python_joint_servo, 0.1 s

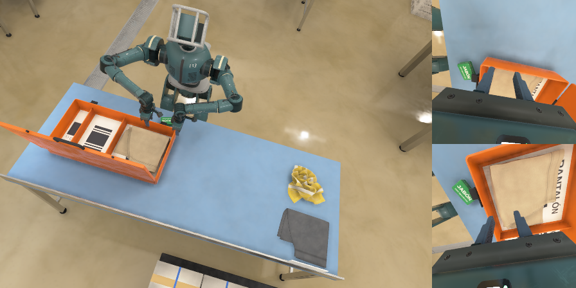R joints 106 29 -101 99 -77 85 -23, 454 -96 219, 0 0 -100, 100 0 0, 42. L joints 106 29 -101 98 104 -85 -23, 456 89 220, 0 -1 -100, 100 0 0, 42. Torso joints 399. Base. Camera 1262 337 1599, -50 -1 -87, -25 96 14
right.servo_j([1.853, 0.514, -1.762, 1.720, -1.336, 1.483, -0.399])
right.gripper.move(0.042)
left.servo_j([1.852, 0.499, -1.762, 1.706, 1.808, -1.478, -0.400])
left.gripper.move(0.042)
torso.move(0.399)
base.move(0.000, 0.000, 0.000)

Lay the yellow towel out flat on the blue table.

base.move(0.000, 0.023, 0.000)
